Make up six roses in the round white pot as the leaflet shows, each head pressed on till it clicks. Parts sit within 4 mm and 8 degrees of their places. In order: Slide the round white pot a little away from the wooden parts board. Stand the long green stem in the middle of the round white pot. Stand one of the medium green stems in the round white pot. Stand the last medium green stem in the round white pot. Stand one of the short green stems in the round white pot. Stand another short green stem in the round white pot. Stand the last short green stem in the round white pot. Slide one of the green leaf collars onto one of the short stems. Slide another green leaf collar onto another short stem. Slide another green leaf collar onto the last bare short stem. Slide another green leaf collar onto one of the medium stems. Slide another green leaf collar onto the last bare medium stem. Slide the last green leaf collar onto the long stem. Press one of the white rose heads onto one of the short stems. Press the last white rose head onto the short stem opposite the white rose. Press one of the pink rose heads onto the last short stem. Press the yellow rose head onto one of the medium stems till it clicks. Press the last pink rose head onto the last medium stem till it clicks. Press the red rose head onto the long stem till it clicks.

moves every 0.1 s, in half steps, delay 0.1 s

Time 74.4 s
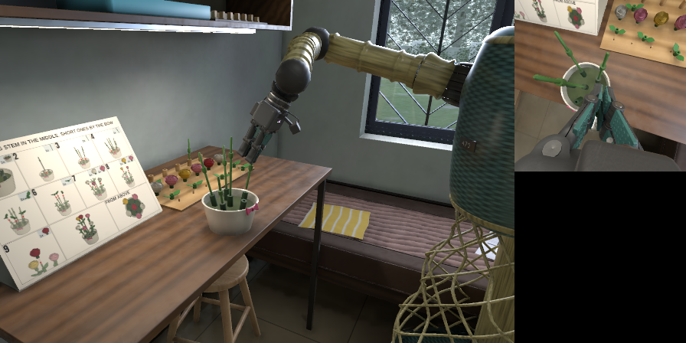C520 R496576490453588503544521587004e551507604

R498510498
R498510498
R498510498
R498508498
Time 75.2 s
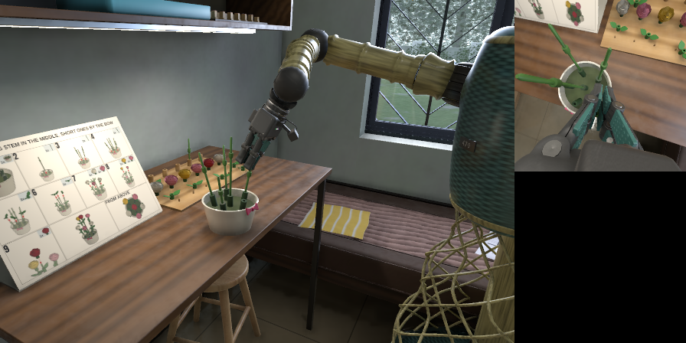C520 R495580489453588503544521587004e550509603

R498510498e498506500
R498510498
R498510498
R498510498
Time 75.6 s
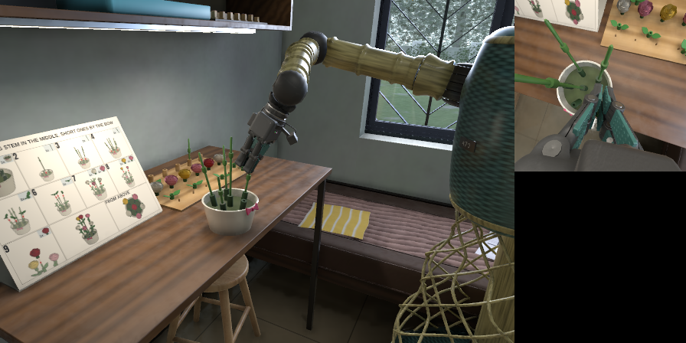C520 R495583489453588503544521587004e550511603

R498510498498500500500
R500506498
R500502498
hold
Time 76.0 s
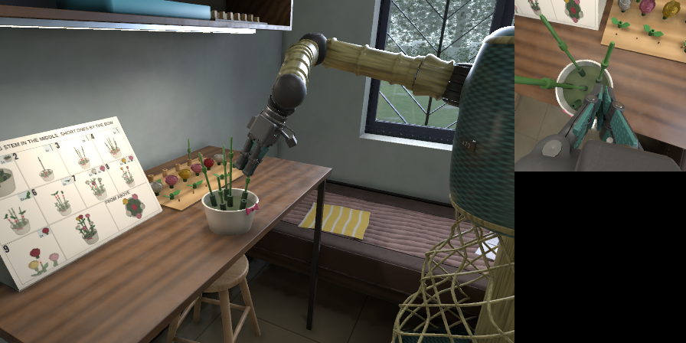C520 R494584489453588503544521587004e550512602

hold
R500500498500500500524
hold
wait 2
R504488503
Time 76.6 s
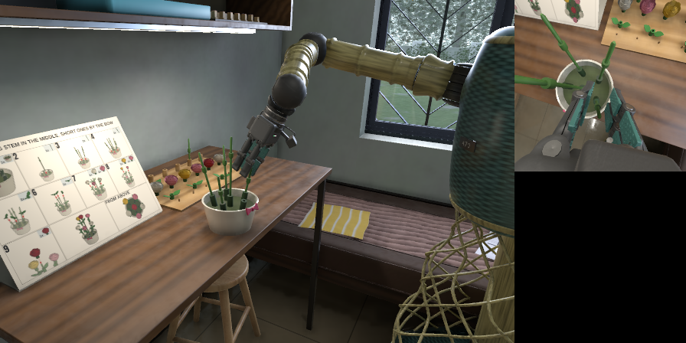C520 R494584488453588503544521587030e549512602

R505470507
R505448519502500498500e515478519
R501434535e524474530
R491432557503500496500e534476546
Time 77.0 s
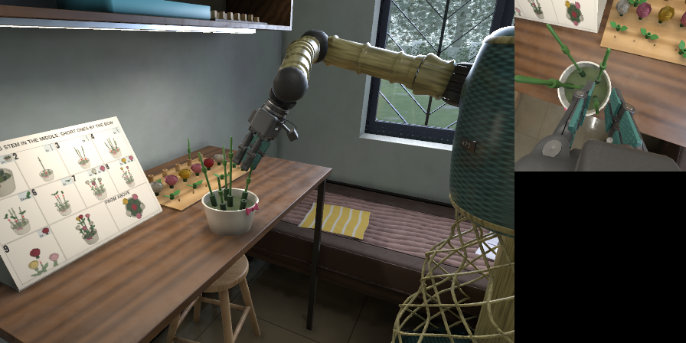C520 R495579490454589503544520587030e551509604

R482444578503500494500e542482557
R472462593503500494500e545494562
R467480598505500495500e544504559
R463500599505500495500e540512555
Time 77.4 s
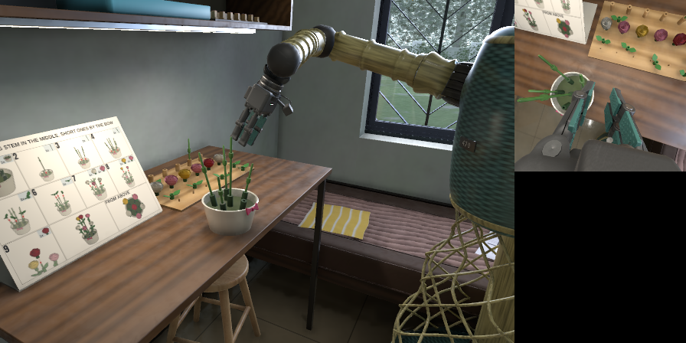C520 R492567506456590504545518588030e560505616

R461516597505500495500e535518548
R457528595505500495500e530522541
R454538590505500495500e523524532
R449540583505500495500e517522523
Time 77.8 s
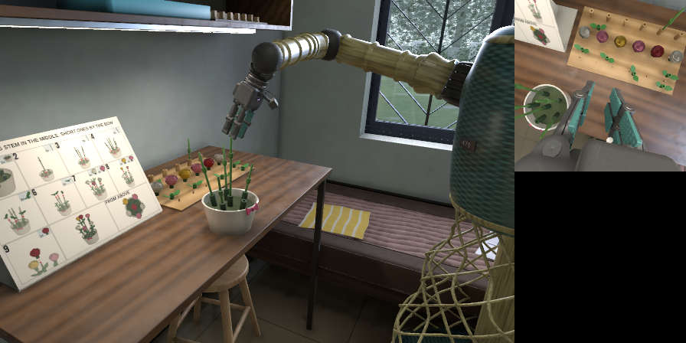C520 R483569528460591507545513588030e568509627

R445536583507500495500e511522518
R443530582507500497500
R439524584505502497500
R437520583505502497500e505512507
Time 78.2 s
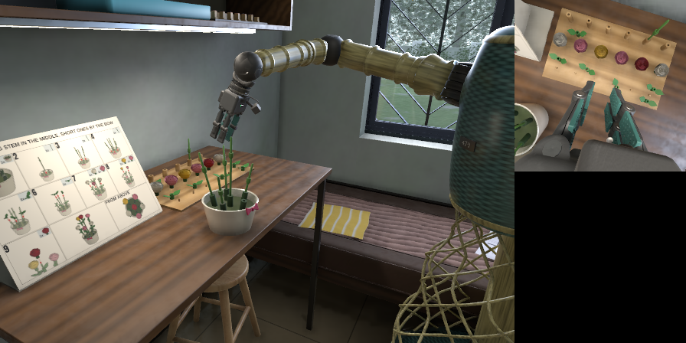C520 R471577546464593511545508589030e571513631

R437516581505500497500e500514502
R437514583505500497500e498510500
R434512585e494510497
R435510581502500498500e493512495
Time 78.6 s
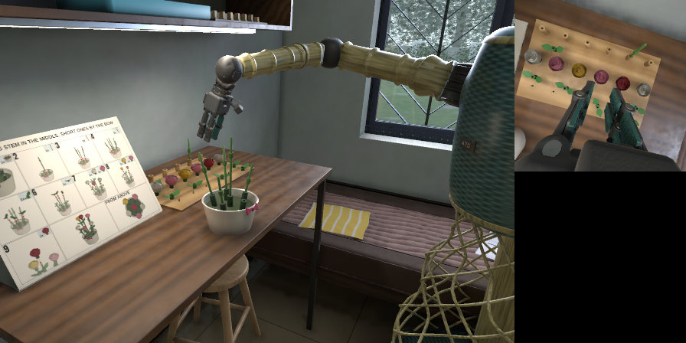C520 R455582567467594513546503589030e570516631

R435510583502500498500e487512490
R437512581504500499500e484510485
R442512574e486508486
R453510558502500500500e486510486
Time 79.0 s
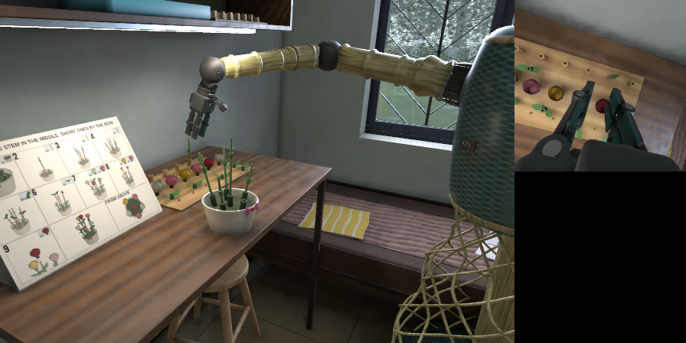C520 R443584583469594515546501589030e568518629

R468510540
R481508521
R493502507
hold
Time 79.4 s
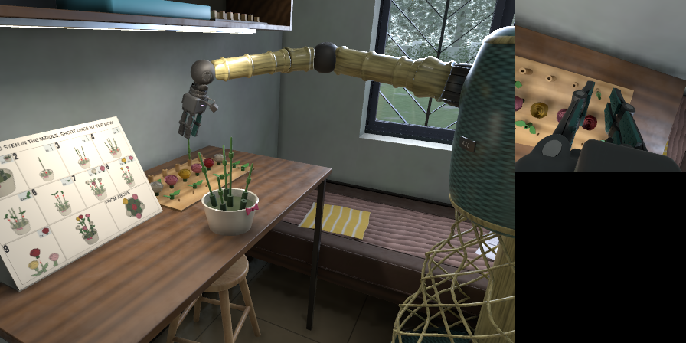C520 R436587594470594515546501589030e565520627

R500496498
R500498498
R498506500
R498520502502500500500
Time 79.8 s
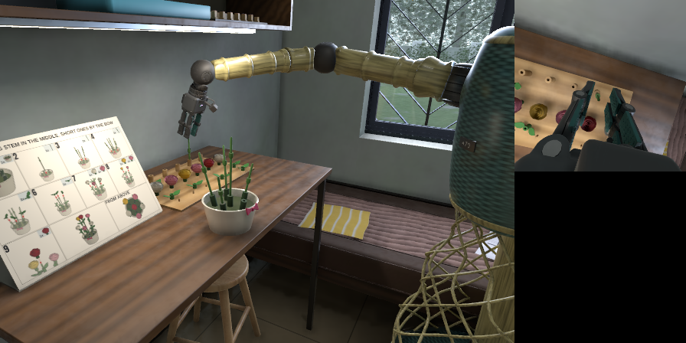C520 R435587594469594515546501589030e565520626

R493532503
R489538504
R489534504500500502500
R491528503e496518497
